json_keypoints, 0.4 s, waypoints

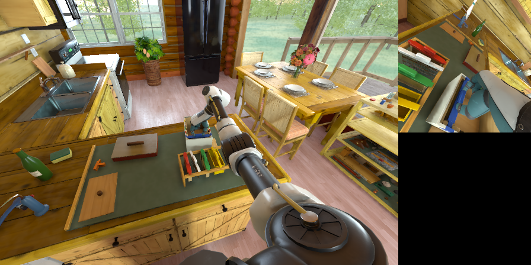R 569 -422 972, 2 -1 -100, 46 89 0, 20, tips 15 22 124, 14 69 125, 6 45 63, -10 43 56, -22 42 51. Base. Head -36 40. Camera 66 -56 1518, 61 -45 -65, -59 -81 0
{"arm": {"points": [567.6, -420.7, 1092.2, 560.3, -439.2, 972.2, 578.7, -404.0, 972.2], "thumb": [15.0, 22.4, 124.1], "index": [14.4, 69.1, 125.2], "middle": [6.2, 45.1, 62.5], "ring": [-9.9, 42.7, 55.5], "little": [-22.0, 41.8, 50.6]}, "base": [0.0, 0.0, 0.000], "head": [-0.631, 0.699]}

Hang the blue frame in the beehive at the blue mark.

{"arm": {"points": [568.0, -419.8, 1083.2, 563.7, -432.4, 963.4, 574.9, -410.9, 963.1], "thumb": [16.0, 34.9, 121.8], "index": [16.6, 57.3, 122.7], "middle": [6.2, 44.7, 62.7], "ring": [-10.0, 42.9, 55.2], "little": [-21.6, 41.8, 50.6]}, "head": [-0.630, 0.699]}
